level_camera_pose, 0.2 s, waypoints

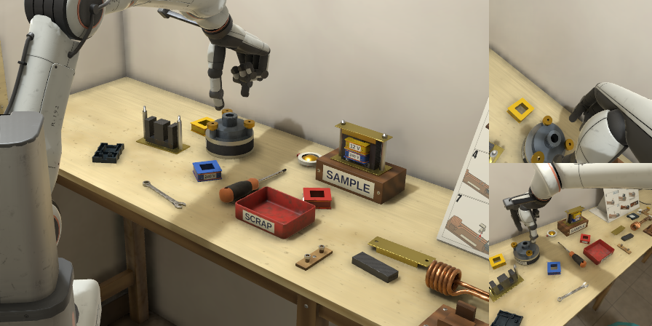R -23 660 1728, 0 100 1, 60 -1 80, 47, tips 21 18 177, 21 112 178, 9 61 106, -14 57 94, -30 56 85. Base. Camera 799, 0 43 90, 100 -1 0
R494665682500600501560499580047t500500500i500500500m500500500r500500500l500500500 B500500500

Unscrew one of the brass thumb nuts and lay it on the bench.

R496665682500600501566499575033t500509500i500488500
